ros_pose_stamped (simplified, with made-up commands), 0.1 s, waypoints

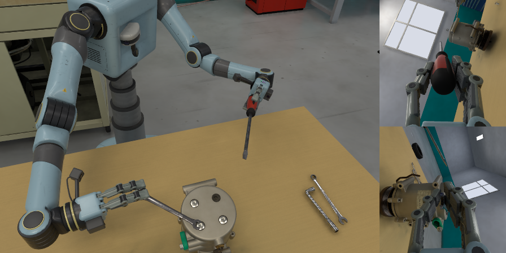R 549 -590 237, 61 79 4, 21 -22 95, 5. L 650 -117 214, 11 -98 16, -22 -18 -96, 30. Camera 851 -938 824, -35 67 -65, 88 47 1
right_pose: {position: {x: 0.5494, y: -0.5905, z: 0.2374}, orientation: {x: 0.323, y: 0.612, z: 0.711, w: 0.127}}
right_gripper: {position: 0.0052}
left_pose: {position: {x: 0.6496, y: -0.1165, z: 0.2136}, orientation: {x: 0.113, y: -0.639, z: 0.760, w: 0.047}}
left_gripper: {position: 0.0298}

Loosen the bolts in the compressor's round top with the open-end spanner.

right_pose: {position: {x: 0.5576, y: -0.5862, z: 0.2437}, orientation: {x: 0.325, y: 0.612, z: 0.710, w: 0.126}}
right_gripper: {position: 0.0000}
left_pose: {position: {x: 0.6501, y: -0.1166, z: 0.2145}, orientation: {x: 0.113, y: -0.640, z: 0.758, w: 0.050}}
left_gripper: {position: 0.0010}
